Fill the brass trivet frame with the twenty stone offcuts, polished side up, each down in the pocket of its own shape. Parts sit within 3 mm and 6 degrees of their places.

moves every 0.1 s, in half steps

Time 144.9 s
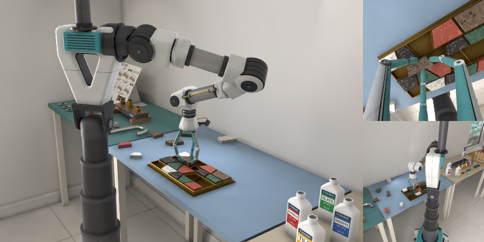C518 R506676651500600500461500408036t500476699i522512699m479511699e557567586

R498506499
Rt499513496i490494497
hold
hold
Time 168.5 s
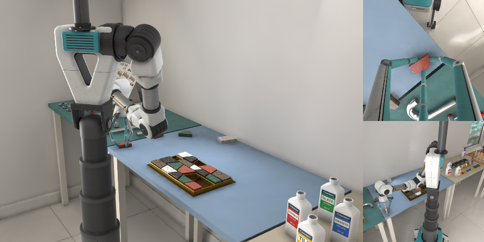C518 R424682714500600500423500563038t500475700i522512700m478513700e469630637

Rt500512496i489493496m512493496
Rt500511497
hold
Rm510492496
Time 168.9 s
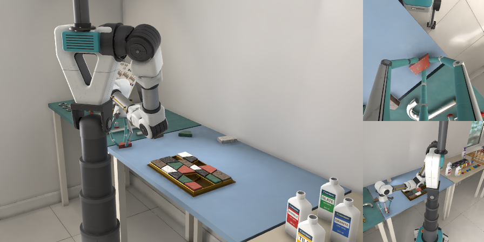C518 R424682714500600500423500563034t500477699i520512699m479513699e469630637

hold
Rm510491497
hold
hold
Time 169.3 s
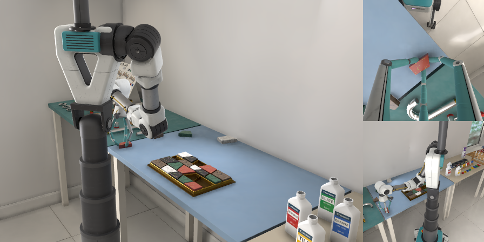C518 R424682714500600500423500563034t500477699i520512699m479513699e469630637

hold
R498498499501500498500
hold
hold
hold
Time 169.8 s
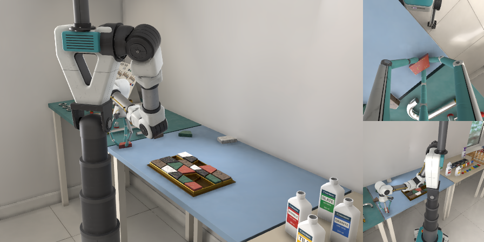C518 R424682714501600500423500563034t500477699i520512699m479513699e469630637

R498480499
R499462498m509490497
R507444494500494500500
R518438484500486500500
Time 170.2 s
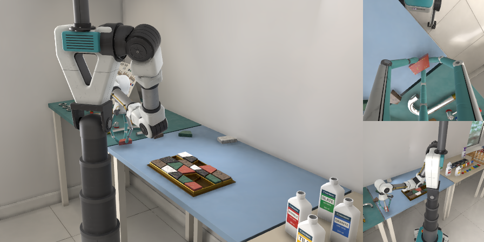C518 R425677714500600501422500563034t500477699i519512699m479512699e469629638

R550446465500464500500t500511497i491493497m512490495e567496495
R581458443500442500500t500512497i489491497m514489495e625488484
R612474426499420498500t500514496i487490496m516488494e694464479
R629486414499408498500m515488494e738428478
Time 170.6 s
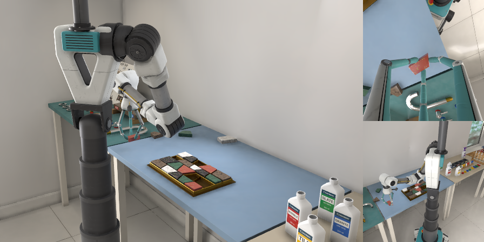C518 R439669705501600502405500532033t500477699i519511699m479512699e486628636

R635494406498402499500i488491496e753390476
R638498401496402499500e731378455
R638498401496402501500
R636498402496402501500
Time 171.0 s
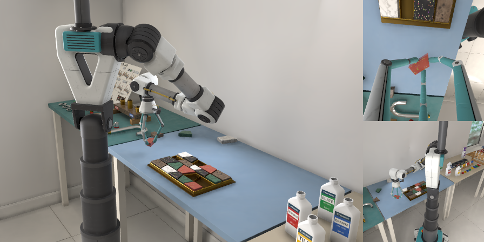C518 R463669689500600501403501475033t500477699i519511699m479512699e525610629

R635500404498402501500
R631504407498402499500e611394382
R627508413498406499500e593394383
R613512423498416499500
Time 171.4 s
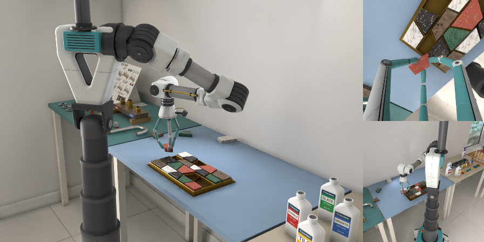C518 R485671673500600500431500427033t500477699i519511699m479512699e546592610

R585514442498438499500
R551516462500460500500
R522512481500480500500
R507508494
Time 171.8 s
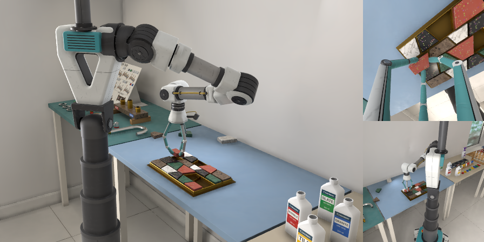C518 R494673667500600500450500414033t500477699i519511699m479512699e552582599

R499504498
hold
Ri489490496m514487495
hold
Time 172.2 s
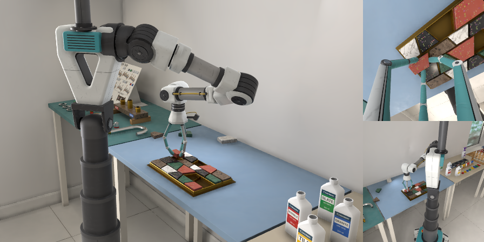C518 R495674667500600500450500413033t500477699i519511699m479512699e552582599

hold
R499500498
R499504498500498500500
R501508498
R499510498
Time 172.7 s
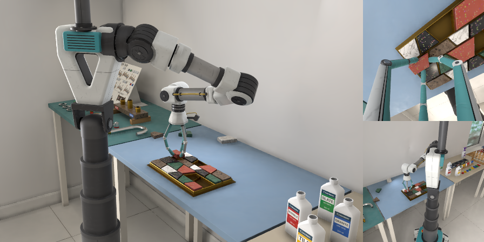C518 R495675667500600500451500413033t500477699i519511699m479512699e552582599

R498510499502498499500
R498510499
R498508499
R498504499500500500500
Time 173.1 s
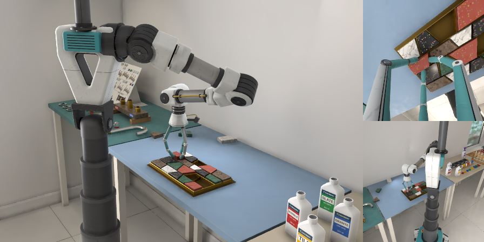C518 R495677667500600500452500412033t500477699i519511699m479512699e552583599

hold
Ri490491496
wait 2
R498500499t500507498i495496498m507493497
Rt500501500i499500500m500500501
R498500499t500499500i501500500m499500500
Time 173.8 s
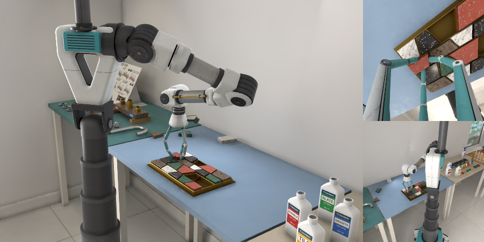C518 R495678667500600500452500412034t500476699i520511699m479512699e551583599

Rt500499500i501501500m499501500
Rt500499500i502501500m498501500
R498494499t500498500i503501500m497501500
R498486499t500492500i508505500m491505500
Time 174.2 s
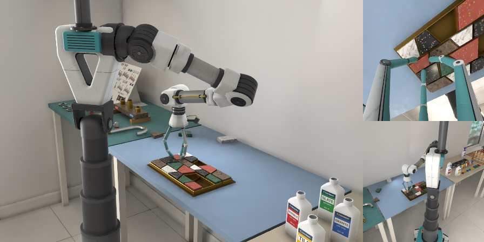C518 R495678667500600500452500412039t500474699i522512699m477513699e551583599

R498478501500502500500t500486500i513508500m487507500
R498472509500508500500t500484500i515509500m486508500
R499468525500520500500t500486500i513508500m489507500
R505472565500546500500
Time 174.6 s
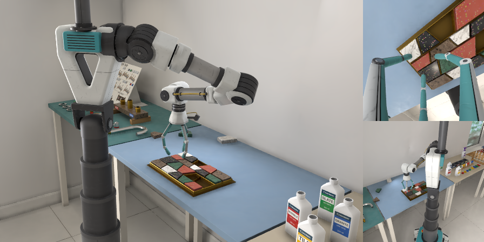C518 R495674668500600500448500415077t500455699i539522699m461522699e552582600

R509478608500576500500
R511486645500602500500
R513492665500618500500
R513494673500626500500
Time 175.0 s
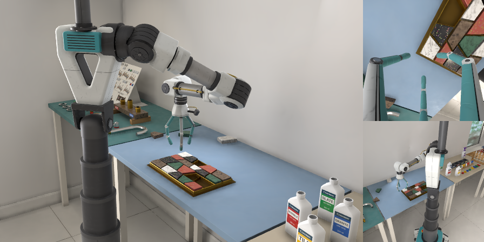C518 R497671690500600500413500452084t500452699i542524699m459524699e546590613

R514496675500628500500
R514496675501628498500
R514496675501628498500
R514498675501628498500
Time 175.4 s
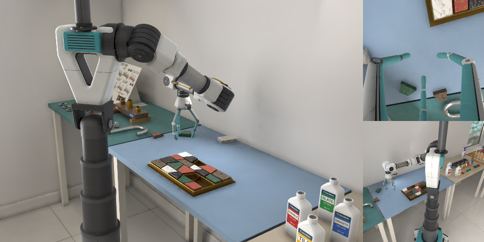C518 R500671716500600499401500515084t500452699i542524699m459524699e532599634

R513502673502628499500
R514506663501622498500
R512510647501610498500
R509512608503580497500
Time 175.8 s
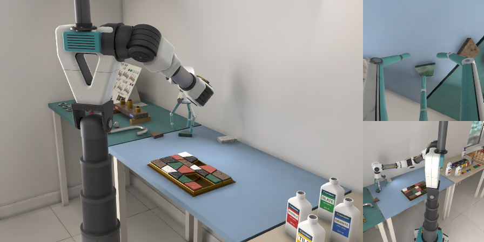C518 R502672748499600499443501582084t500452699i542524699m459524699e513599658

R506512569503550497500
R505510530503524497500
R505506509
hold
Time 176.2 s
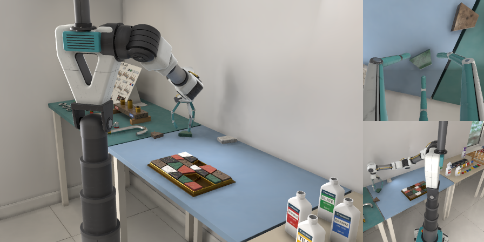C518 R503675757500600499464501593084t500452699i542524699m459524699e505596665

R499502498
hold
R498498499
hold
hold
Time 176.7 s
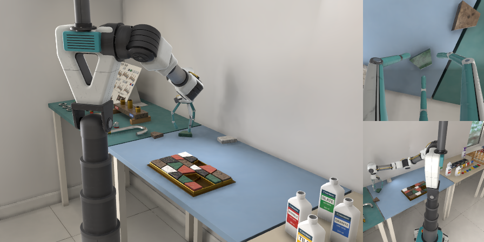C518 R504675757500600500463500593084t500452699i542524699m459524699e505596665

hold
hold
R499496498
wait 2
R497504497t500505500i496497500m504497500
R498514499
R498526499t500505500i496498500m504497500
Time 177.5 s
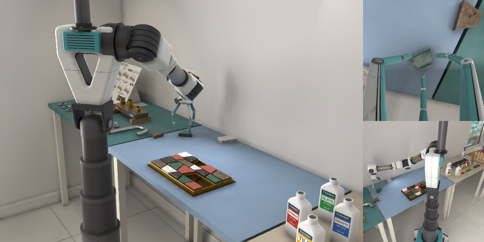C518 R504677757500600500463500593075t500456699i539522699m462522699e505597665

R498530499t500505500i496498500m504498500
R498526499t500505500i496498500m504498500
R498518499t500505500i496498500m504498500
Rt500505500i496498500m504498500
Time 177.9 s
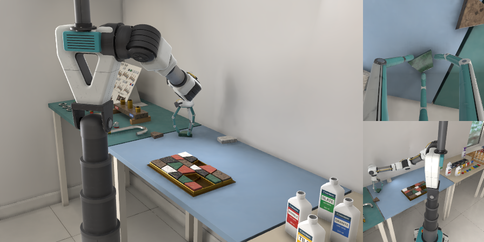C518 R504681757500600500464500593064t500463699i534520699m467519699e503597666

R497502497t500505500i496498500m504498500
Rt500505500i496498500m504498500
Rt500505500i496498500m504498500
Rt500501500i496498500m504498500
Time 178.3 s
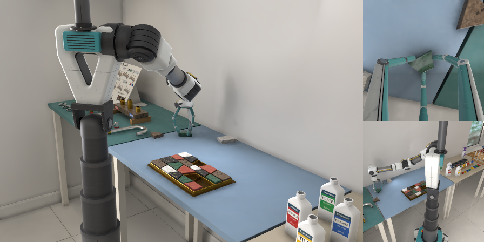C518 R504682757500600500463500593055t500467700i530518699m470518699e503598666

Rt500502500i498498500m503498500
Rt500508498i492495498m509494498
Rt500513497i486491496m515491496
Rt500514497i484491496m516489496
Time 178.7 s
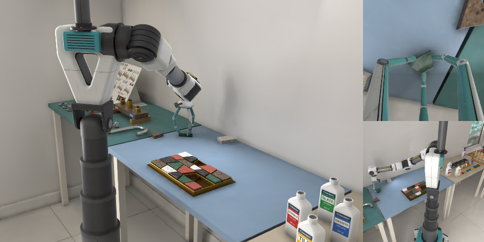C518 R504682757500600500463500593051t500469699i528516699m472518699e503598666

R498496499
Rm515489496
R498494499m515488496
R498480499
R497462497500498500500
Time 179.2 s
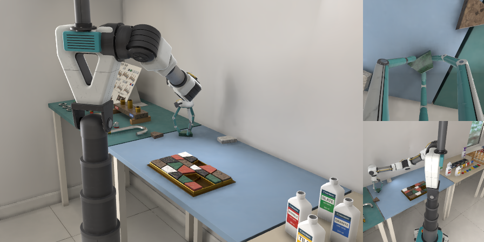C518 R504680757500600500463500593051t500469699i527516699m472517699e503598666

R500444487500492500500
R502436470500482500500
R509444433500460500500e576508440
R512456392500434500500
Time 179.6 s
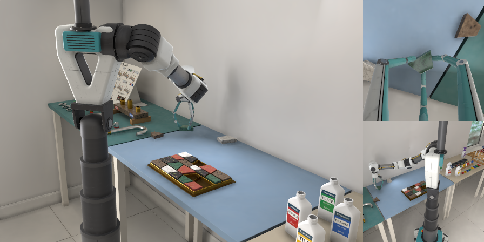C518 R505671751500600500451500587051t500469699i527516699m472517699e510598661

R520474355500410500500
R520486334500396500500
R522494325498388501500
R521498321498386499500
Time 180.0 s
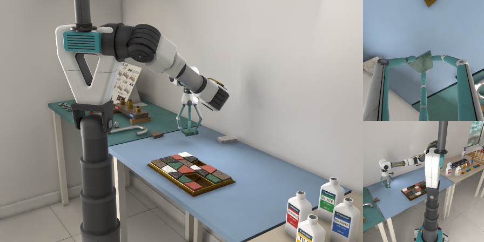C518 R508669728501600501414500552051t500469699i527516699m472517699e530600638

R521498321496386499500
R521498321498386501500t500512497i486493497m515487495
R521498323496386501500
R523498322498386501500
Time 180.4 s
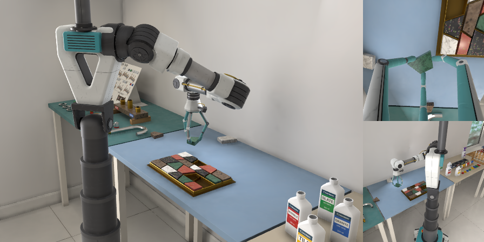C518 R513669694501600501402501479051t500469699i527516699m471516699e546590613

R521500323498386499500
R522502327498388501500
R518508334498394501500i488492497m517488495
R517512353498404501500
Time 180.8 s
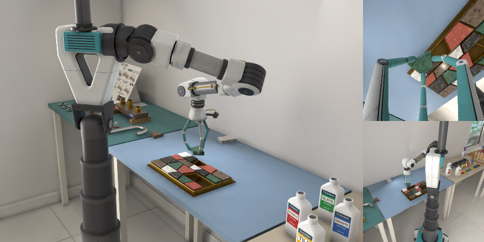C518 R517671665500600501435501424051t500469699i527516699m471516699e556571591

R512514390498428501500
R507514431498454501500
R503512466498478501500
R500510487
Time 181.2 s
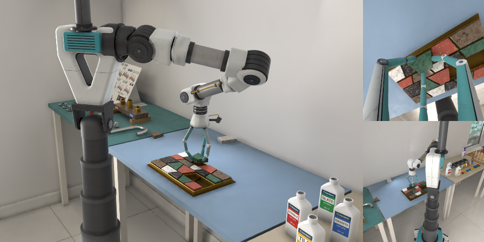C518 R518673654500600500458500409051t500469699i527516699m471516699e558559582

hold
hold
hold
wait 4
R496498501
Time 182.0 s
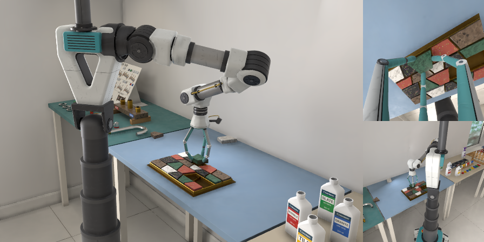C518 R518674654500600500458500409051t500469699i527516699m471516699e558560582

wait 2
R498496499
hold
Rt499513497i489492497
R501500496502498499500
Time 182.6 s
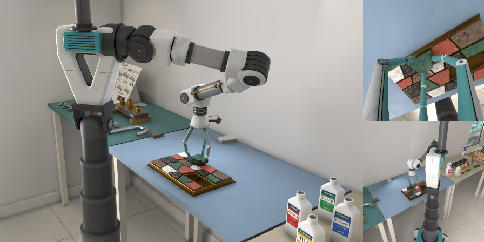C518 R518674654500600500458500409051t500469699i527516699m471516699e558560583

R502504493502496499500
R502508493
R499508496
R498508499
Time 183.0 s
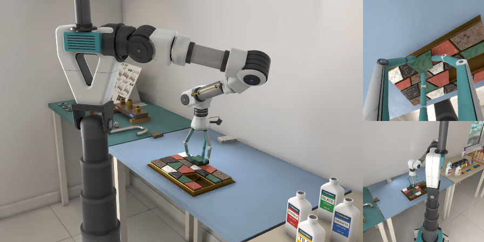C518 R519675653500600501459501409051t500469699i527516699m471516699e558560582

R498506499
R498508499
R498506499
R498504499
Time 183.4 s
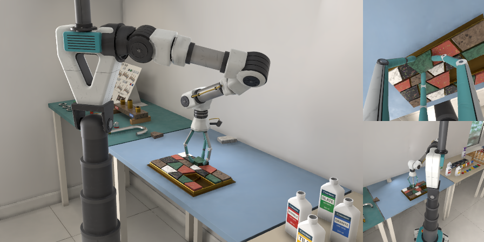C518 R519677653500600501459501409051t500469699i527516699m471516699e558561582

R498500499499500498500t499513497i489493497m517487494
hold
Rt499512497m516488495
hold
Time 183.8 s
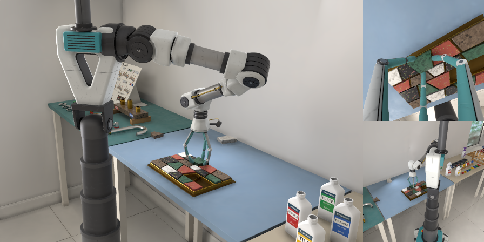C518 R519678653501600500459500409051t500469699i527515699m472516699e558562583

Rt499509498i492495498m512491497
R498498499t500503499i497499499m504497499
R498500499t500499500i500501500m499500500
Rt500499500i501501500m499501500
Rt500499500i502501500m499501500
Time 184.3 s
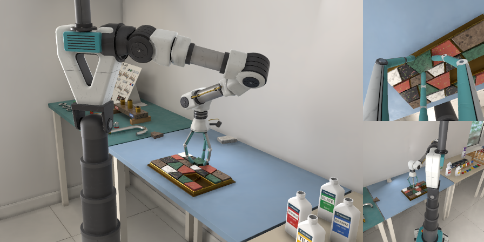C518 R519678653501600500459501409054t500466699i528516699m470517699e558562583

R498496499t500498500i503501500m498501500
R498494499t500494500i506503500m494503500
R498486499t500489500i512507500m487507500
R498478501t500485501i514508501m485509501
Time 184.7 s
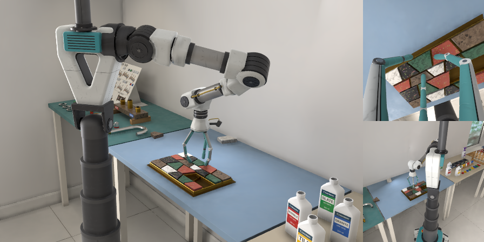C518 R519677653500600500459501409069t500460699i535520699m464520699e558561582

R503472510500506500500t500488501m490506501
R507468523500518500500i505503500
R524472560500546500500
R539478597500574500500
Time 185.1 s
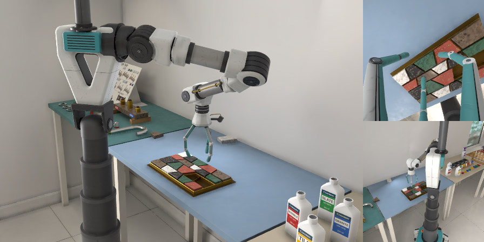C518 R521672659500600500446501416092t500448700i545526699m454526700e558561583

R555486632500598500500
R563492650500612500500
R567494658502620499500e475584593
R567496659502622499500
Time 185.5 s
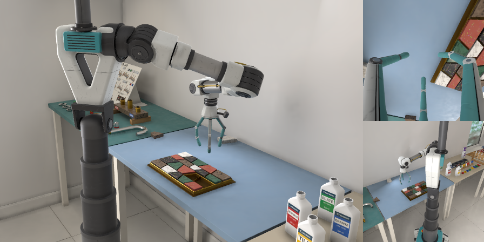C518 R531671680500600500409500458092t500448700i546526699m454526700e555574596

R567494659502622499500
R566496660502622499500
R566498660501622498500
R567502658501618498500
